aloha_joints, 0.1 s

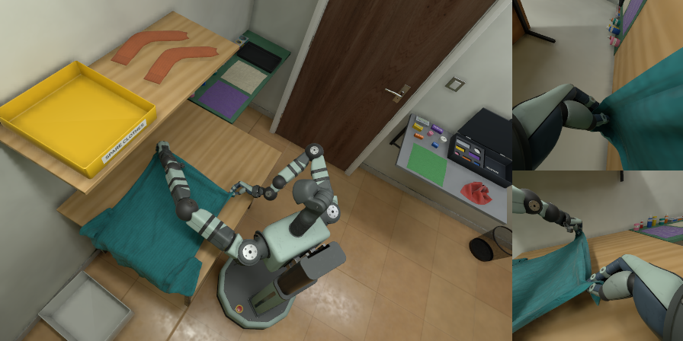R joints 109 21 62 134 16 57 15, 401 100 104, 7 85 -53, 100 -6 4, 0, tips 12 33 105, 19 41 105, 4 41 105, -10 39 102. L joints 106 36 54 55 17 0 -84, 764 329 110, 45 21 -87, -86 37 -36, 0, tips 12 -31 105, 18 -42 106, 3 -42 106, -11 -38 103. Torso joints 624. Base. Camera -131 552 1429, 38 -40 -83, -47 -86 20
[1.846, 0.620, 0.944, 0.967, 0.295, 0.008, -1.460, 0.00, 0.012, -0.031, 0.105, 0.018, -0.042, 0.106, 0.003, -0.042, 0.106, -0.011, -0.038, 0.103, 1.903, 0.367, 1.076, 2.346, 0.278, 0.995, 0.264, 0.00, 0.012, 0.033, 0.105, 0.019, 0.041, 0.105, 0.004, 0.041, 0.105, -0.010, 0.039, 0.102, 0.624, 0.000, 0.000, 0.000]

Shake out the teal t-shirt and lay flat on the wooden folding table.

[1.848, 0.625, 0.944, 0.971, 0.293, 0.009, -1.462, 0.00, 0.018, -0.069, 0.084, 0.015, -0.019, 0.093, 0.005, -0.029, 0.099, -0.011, -0.039, 0.102, 1.906, 0.364, 1.078, 2.350, 0.288, 0.999, 0.276, 0.00, 0.018, 0.069, 0.084, 0.015, 0.020, 0.093, 0.004, 0.031, 0.099, -0.010, 0.038, 0.102, 0.624, 0.027, -0.042, 0.000]
